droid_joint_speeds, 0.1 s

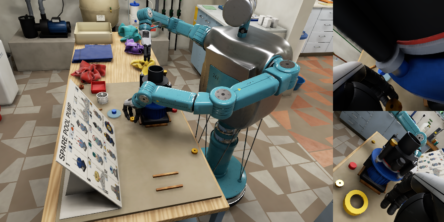R joints 135 104 -105 121 116 -82 -39, 346 -389 213, 0 0 -100, 51 86 0, 31, tips 15 23 125, 24 70 126, 6 70 125. L joints 88 -1 -84 53 93 -54 -28, 579 -107 68, 1 0 -100, -24 97 0, 19, tips 14 -29 124, 24 -62 126, 6 -63 125. Torso joints 245. Base. Camera 954 649 735, -48 -65 -59, -83 55 7

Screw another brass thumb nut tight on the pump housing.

[0.00, 0.01, 0.00, -0.01, 0.00, 0.00, -0.02, 0.67, 0.000, 0.000, 0.000, 0.000, 0.000, 0.000, 0.000, 0.000, 0.000, 0.48, 0.61, -0.07, 1.14, -0.51, -0.17, 1.65, 0.96, 0.005, -0.016, -0.002, -0.001, 0.025, 0.000, -0.007, 0.026, -0.006, 0.000, 0.000, 0.000, 0.00]
